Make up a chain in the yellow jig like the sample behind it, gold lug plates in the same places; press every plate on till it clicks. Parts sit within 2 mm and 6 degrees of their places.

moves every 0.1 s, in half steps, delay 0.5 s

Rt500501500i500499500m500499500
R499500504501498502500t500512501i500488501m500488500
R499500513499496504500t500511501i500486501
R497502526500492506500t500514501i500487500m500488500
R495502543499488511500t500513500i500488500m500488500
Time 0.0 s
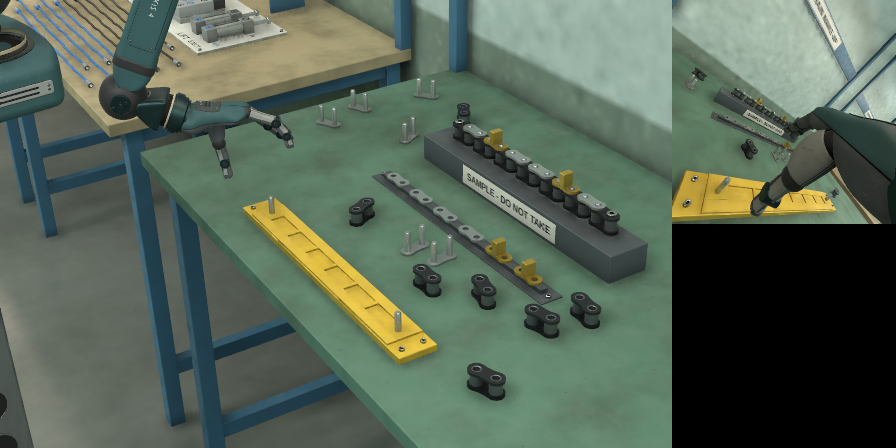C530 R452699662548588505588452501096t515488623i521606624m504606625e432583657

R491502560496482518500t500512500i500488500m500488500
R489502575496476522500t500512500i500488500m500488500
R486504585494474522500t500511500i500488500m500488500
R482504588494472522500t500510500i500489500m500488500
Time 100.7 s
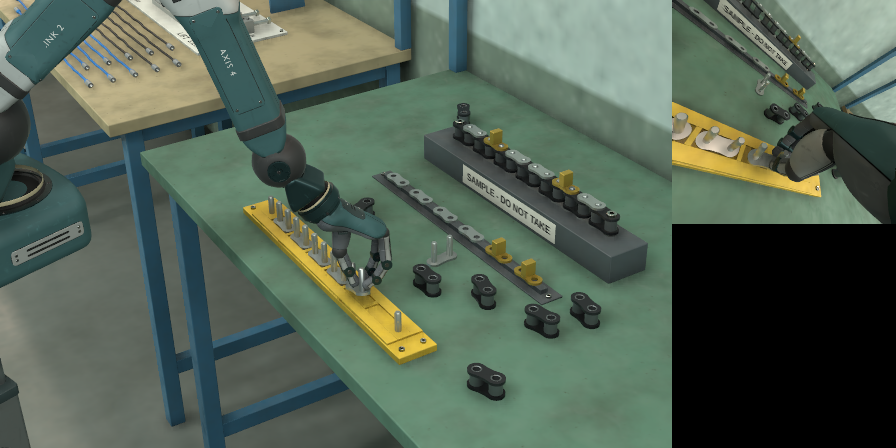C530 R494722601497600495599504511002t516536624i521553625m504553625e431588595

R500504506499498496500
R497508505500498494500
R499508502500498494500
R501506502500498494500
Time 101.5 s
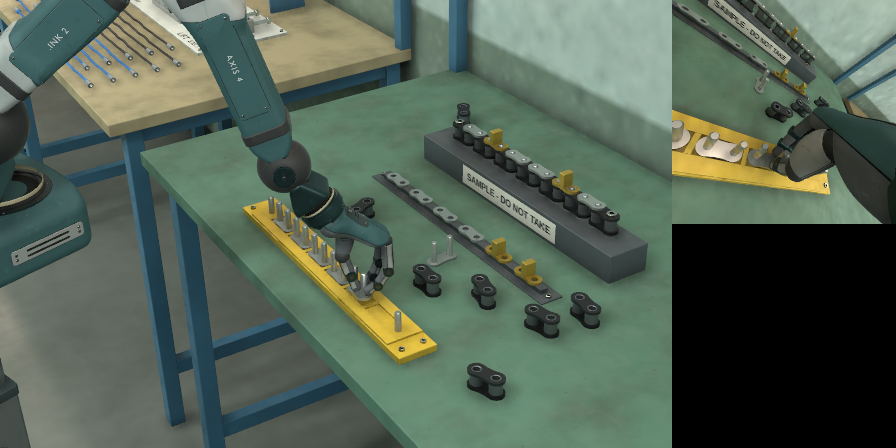C530 R494724602497600497600504509002t515536624i521553625m504553625e432590595

R496502499499498488500t500501500m500499500
R498500501t500499500i500501500m500501500
R500498500t500496500i500503500m500503499
Rt500495500i500505500m500505499
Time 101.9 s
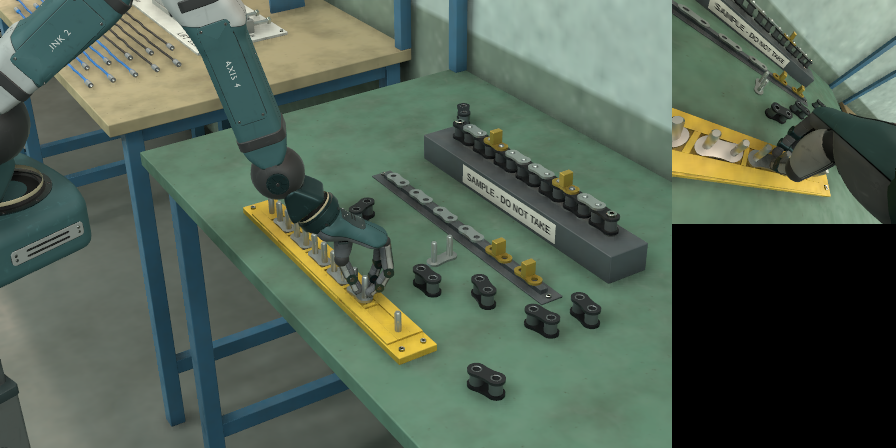C530 R495725602502600497599498510002t515536624i521552625m504553625e433591595

Rt500491500i500512500m500513499
Rt500495500i500510500m500510500
Rm500506500
hold
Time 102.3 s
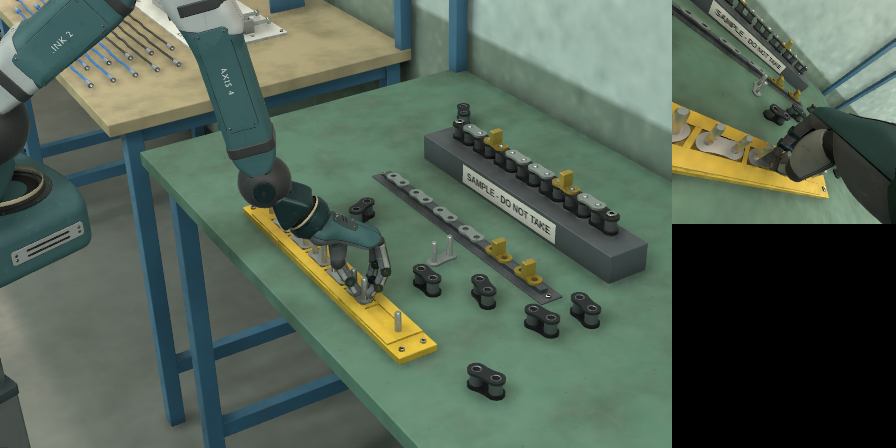C530 R494726602510599496599490511004t515535624i521553625m504555626e434592595

R500498500m500499500
R500488500
R500476500t500494500i500507500m500506500
R502456501t500486500i500514500m500514500
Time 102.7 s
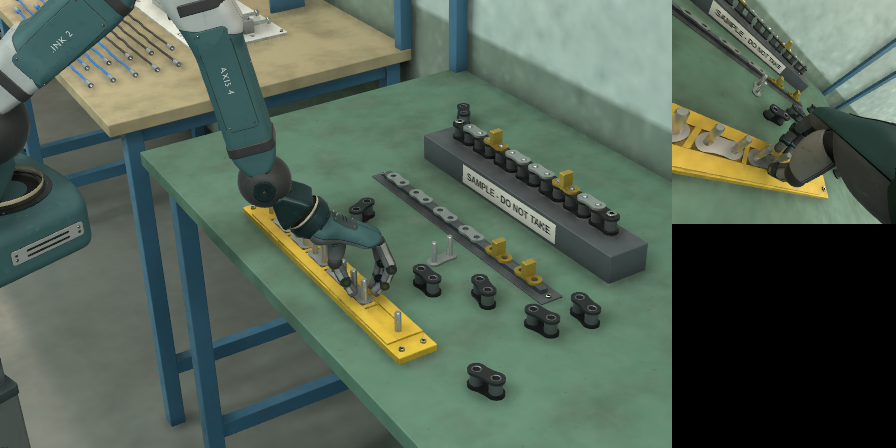C530 R494725602510599496599490511021t515528624i521563625m504565625e434592595

R508442506501500498500
R526448520502498491500
R545468536504496484500
R570488552506494478500
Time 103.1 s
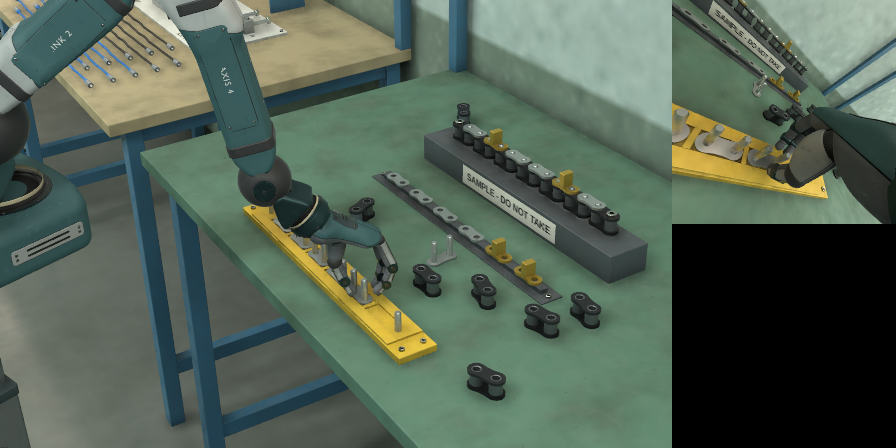C530 R494724601510599496599490511023t515528624i521565625m504566625e432590595

R583504562507494473500
R589512567509492471500
R587514568509492471500
R579514562507494473500
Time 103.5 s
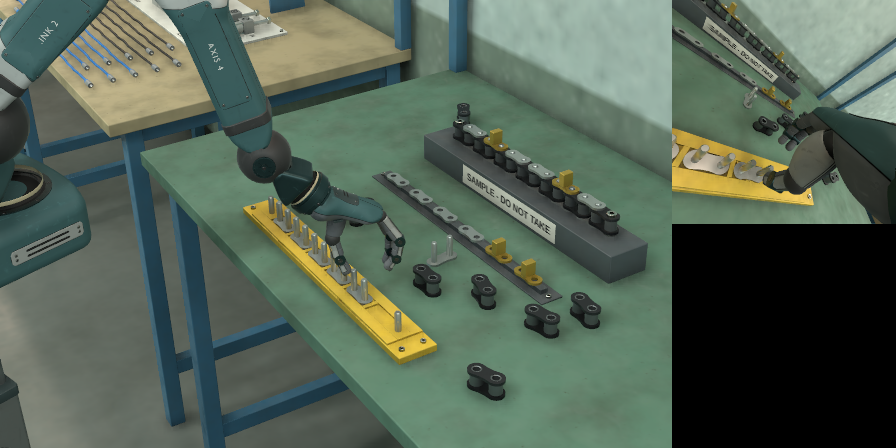C530 R496715603513599497599487512049t515515624i521579625m504579625e427585596

R566512553508494477500
R547508537506496484500
R529504523503498489500
hold
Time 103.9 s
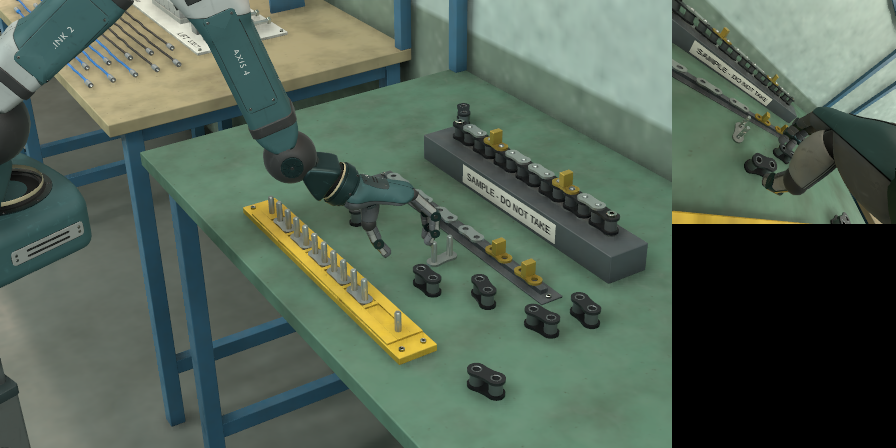C530 R513714615530595502594470515050t515514624i521579625m504579625e434592601

R503500503501500498500
hold
hold
R500508500
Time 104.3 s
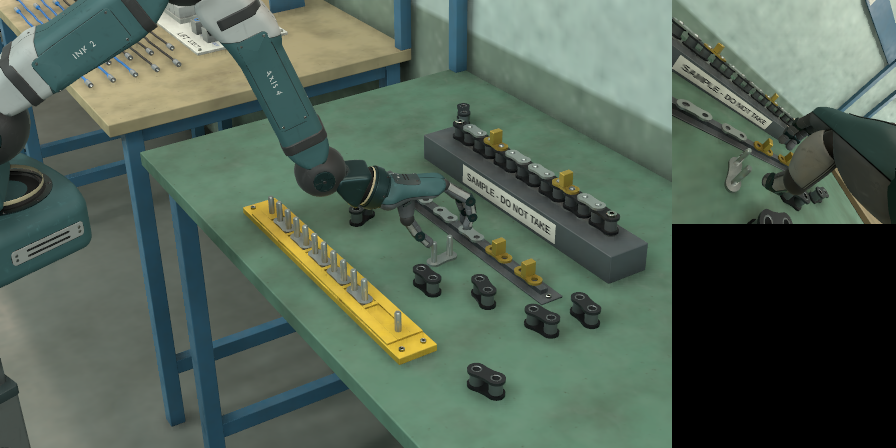C530 R528716626544590508588456517050t515514624i521579625m504579625e441603606

R498516501
R500530500
R500538500
R500540500
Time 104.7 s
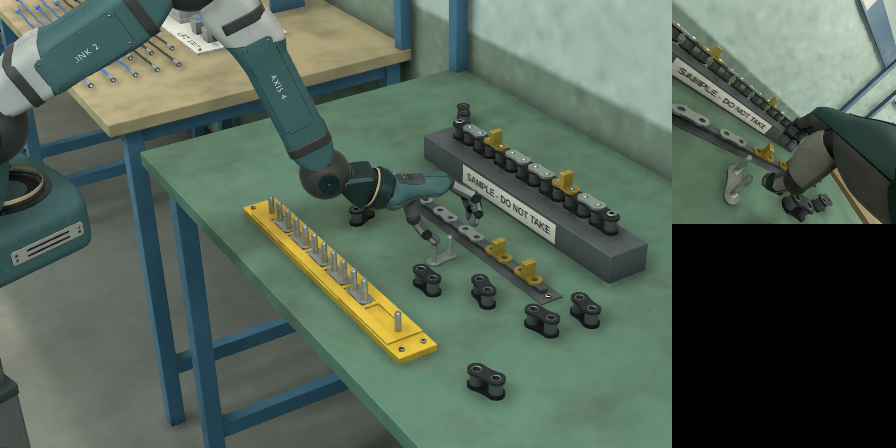C530 R529716627546588509587453517050t515514624i521579625m504579625e442604606

R498532501
R499518504
R497506511500498500500
R491500521500496500500
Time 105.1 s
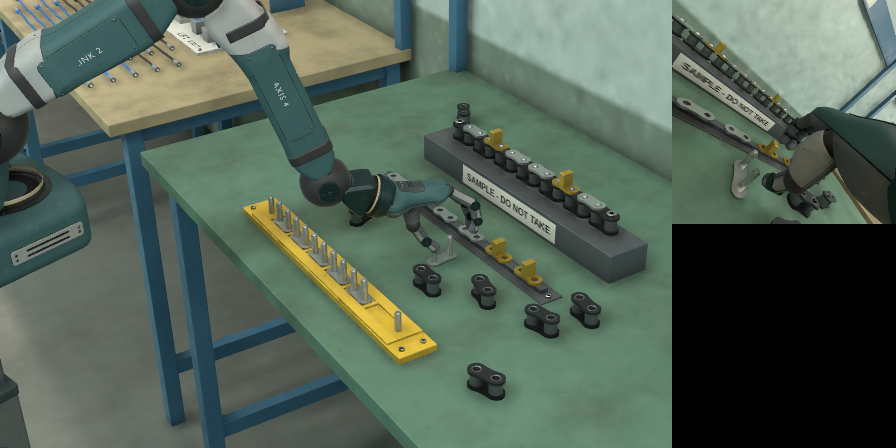C530 R529722627546588509587453517050t515514624i521579625m504579625e444609607

R485500529500494500500
R485500535500494500500
R489500536500494500500
R496498538500492500500
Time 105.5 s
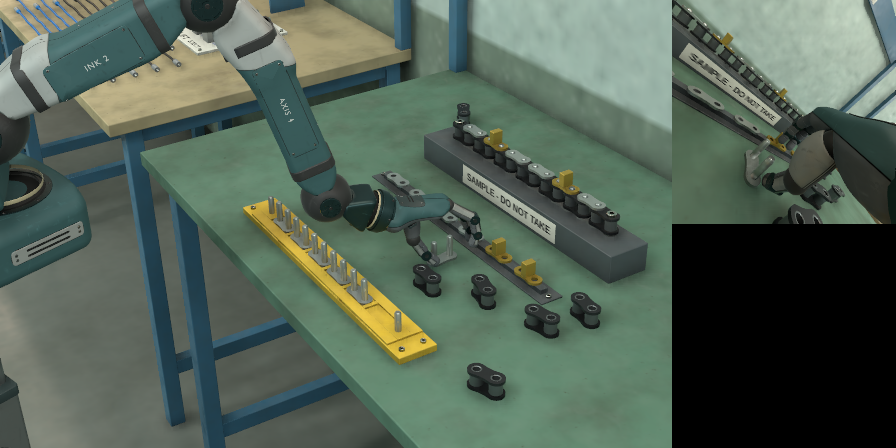C530 R529726628546588509587453517050t515514624i521579625m504579625e446612607

R500500539500494500500
R506500538500494500500
R509500535500494500500
R515498533
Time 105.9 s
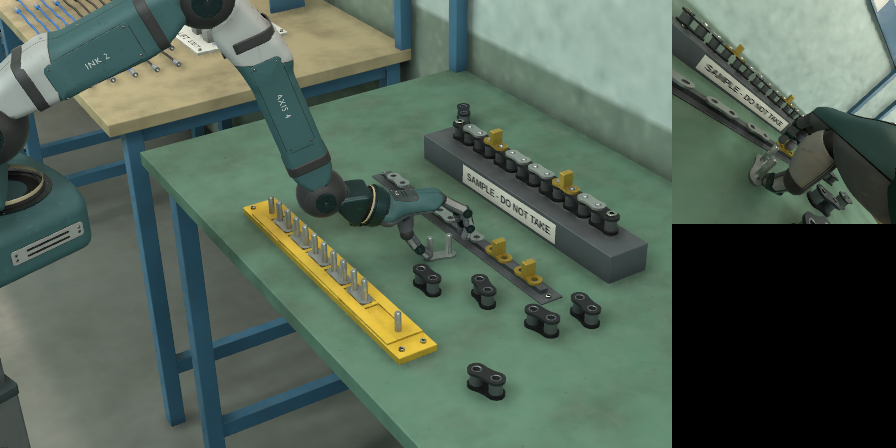C530 R526726635545588511586453521050t515514624i521579625m504579625e445612611

R516500529500496500500
R511500518
hold
R499498496
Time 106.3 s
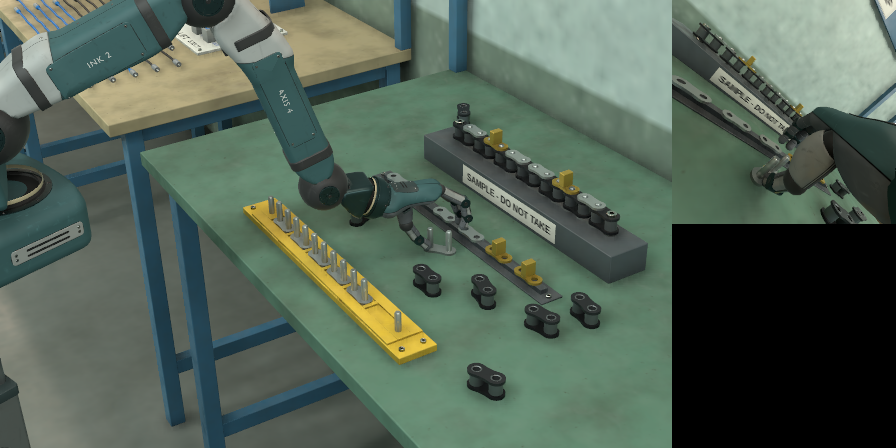C530 R527726642545588513585453525050t515514624i521579625m504579625e444613614

R496498493
R497490495
R499480498t500507500i500494500m501494500
R499466498501500502500t500512500i500488500m501488500
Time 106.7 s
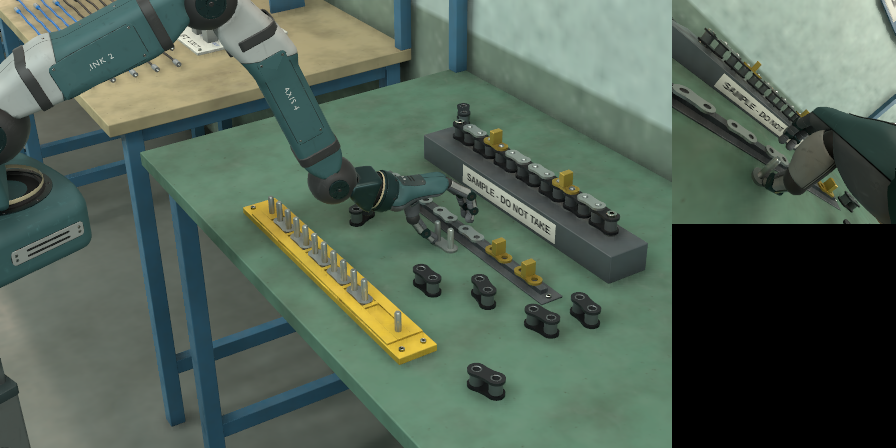C530 R530726646545588514584453527050t515514624i521579625m504579625e445614615

R501462498500500506500t500502500i500499500m501500500
R503476495495502514500t501505500i500498500m500500499
R503498495494502522500t500503500i500496500m500496500
R507512494491502529500t500503500i500495500m499496500
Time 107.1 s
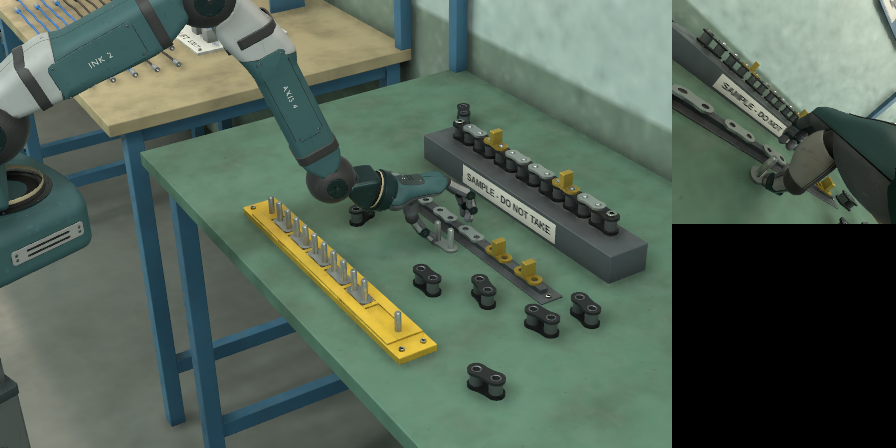C530 R529725645545588514584453526050t515514624i521579625m504579625e444613615

R506516492490502534500t500503500i500496500m500496500
R506516490489502534500t500501500i500499500m500501500
R506516490489502534500t500505499i500497499m500499500
R506516490490502532500t500501500i500499500
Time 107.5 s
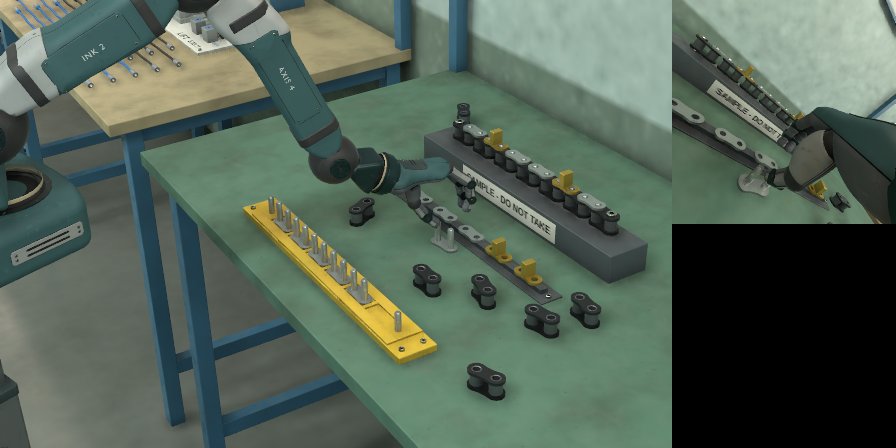C530 R529720644537592511588462526035t515523624i521572625m505573625e441607614

R504516493493502527500t500504500i500497500m500498500
R503518495494500516500t500499500i500501500m500500501
R501522498498500507500t500504500i500498500m500498500
R499516498t500499500i500501500
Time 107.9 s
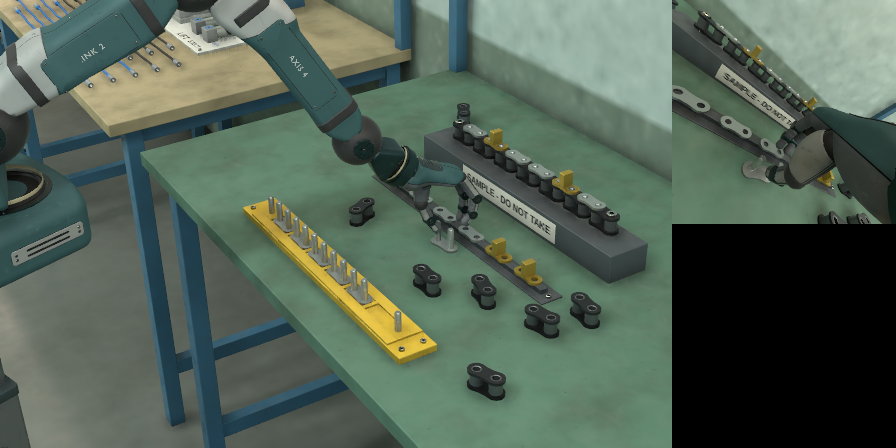C530 R530723642513599504595486527029t515526624i521568625m504570625e442608613

R500506500500500500500
hold
hold
R501502498t500504500i500496500m500495500
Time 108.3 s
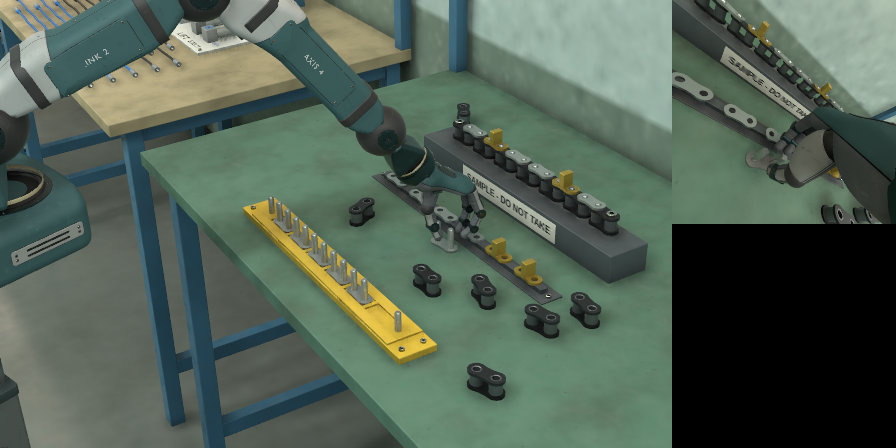C530 R530727641500600500596500527025t515527624i521566625m504569626e443610613

R503504495
Ri500496500m500495500
Rt500503500i500496500m500495500
Rt500503500i500496500m500495500
Rt500503500i500496500m500495500
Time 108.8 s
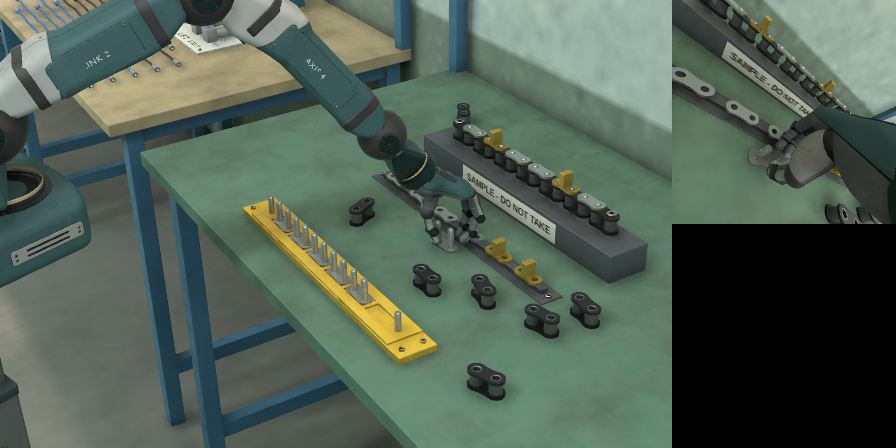C530 R530728641500600500596500527025t515527624i521567625m504567625e444612613

Rt500503500i500496500m500495500
Rt500503500i500496500m500495500
Rt500503500i500495500m500495500
Rt499504500i500495500m500496500
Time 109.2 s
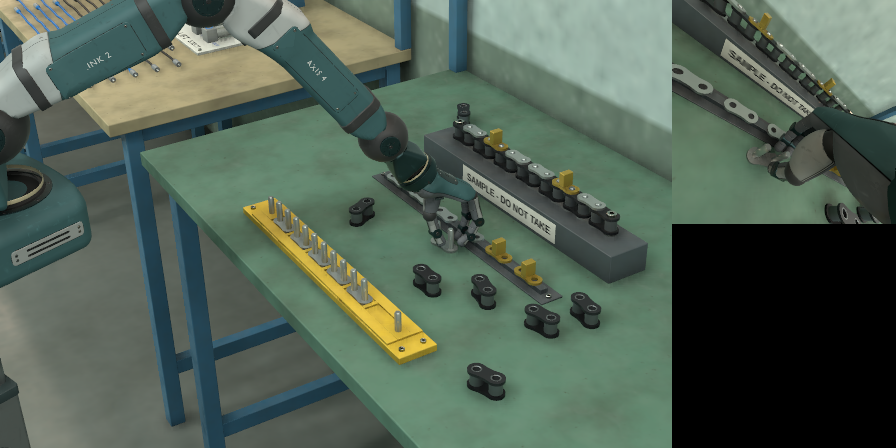C530 R530729640500600500596500527016t515531624i521562625m504561625e445612613

Rt499499500i500495500m500499500
Rt500503499i500498499m500499499
R500498500t501505498
R500492500
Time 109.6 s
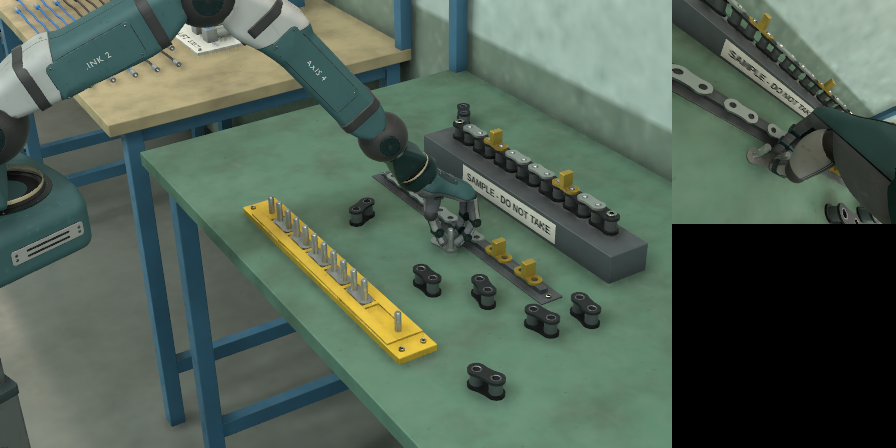C530 R530729640500600500596500527006t516535624i521556625m504554625e445612613

R500478500i499498499m500498499
R500468500t500504499m500497499
R500476500
R500490500i500497499
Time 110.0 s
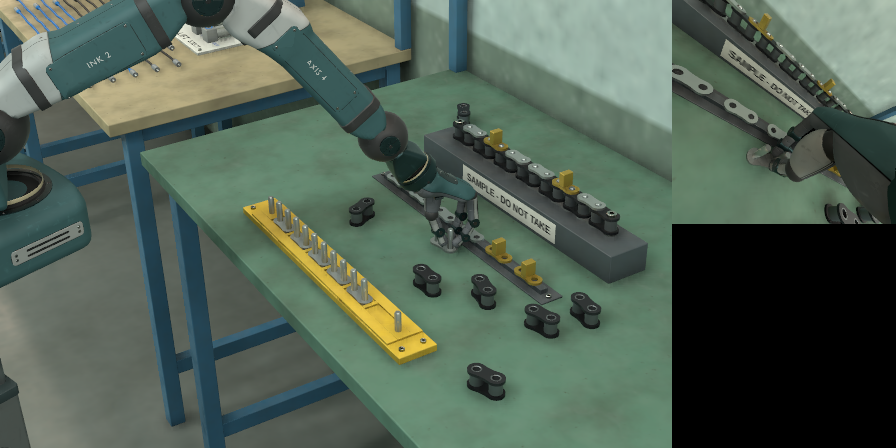C530 R530729640500600500596500527003t515535624i521553626m504553625e444612613

hold
Rt500505499i500496499
R498498499
R494494491500502500500
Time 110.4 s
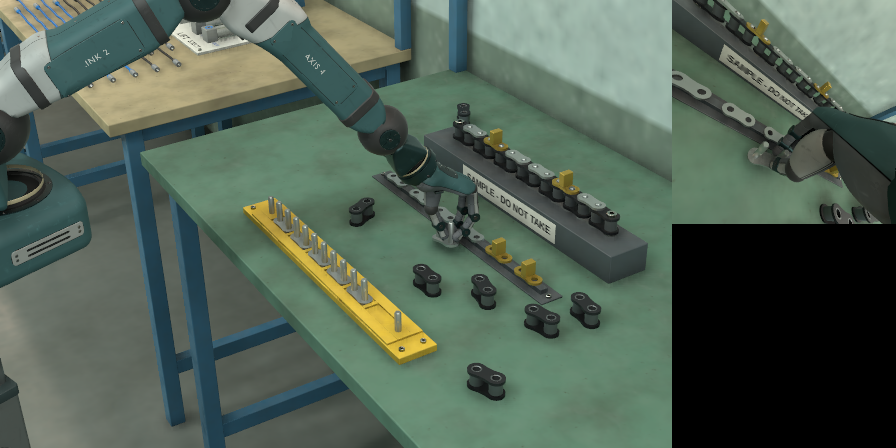C530 R530725640500600500596500527002t516536624i521554625m504553625e443610613

R488490480
R479482460498502499500
R468476442496502499500
R458470422496506499500
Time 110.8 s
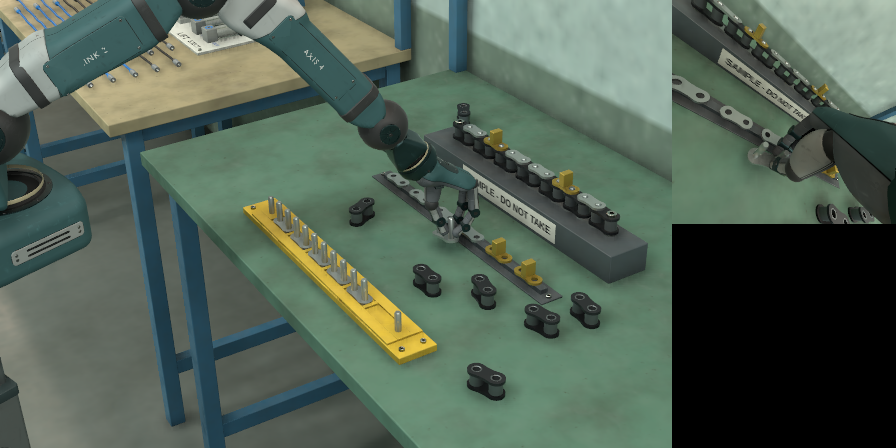C530 R530724640500600500596500527002t516536624i521554625m504552625e443609612

R450470408495506497500
R448474398493508498500
R445482397493508498500
R445494395494510500500
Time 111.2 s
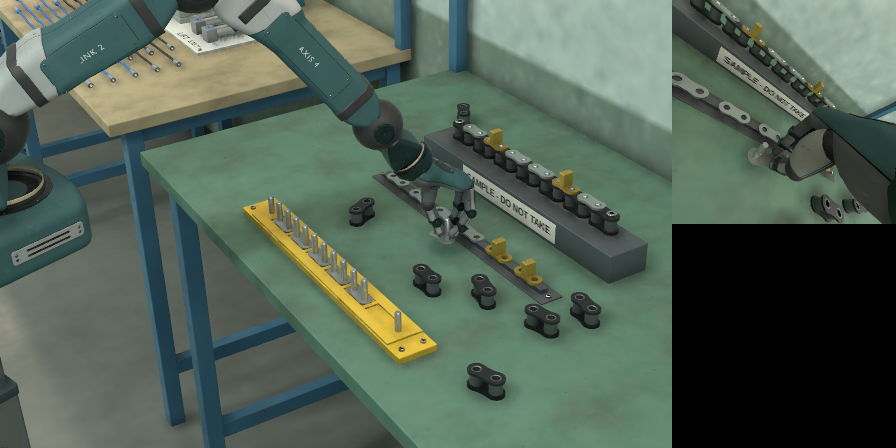C530 R528722636501600499597500526002t516536624i521554625m504552625e441606610

R445504397494510500500
R448510400494510500500
R455512409494510500500
R466512428496508499500
